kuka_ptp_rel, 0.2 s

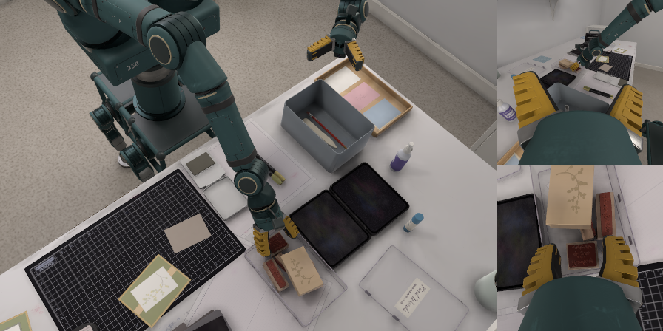R joints -17 83 -32 62 156 -3 44, 795 -107 40, 65 -5 -76, -8 -100 0, 59. L joints 37 43 4 104 74 72 17, 562 259 245, 48 -87 -7, -87 -47 -15, 87. Torso joints 114. Camera 991 -418 1037, -36 34 -87, 64 77 4

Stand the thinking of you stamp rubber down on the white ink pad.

R: PTP_REL {A1 0.22, A2 0.57, A3 -0.05, A4 -0.53, A5 0.02, A6 0.06, A7 0.13}
R: GRIP(58.2)
